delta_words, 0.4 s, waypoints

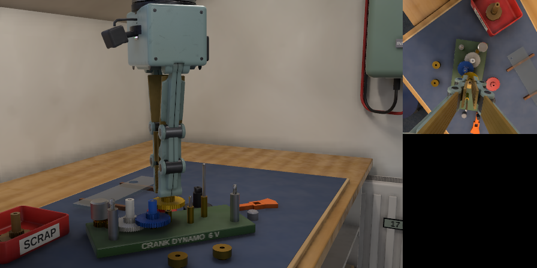R -50 168 632, 0 100 0, -38 1 93, 11. Camera 259, 0 16 99, 100 0 0

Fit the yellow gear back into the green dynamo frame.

R down 10 tipaway 0 close 11
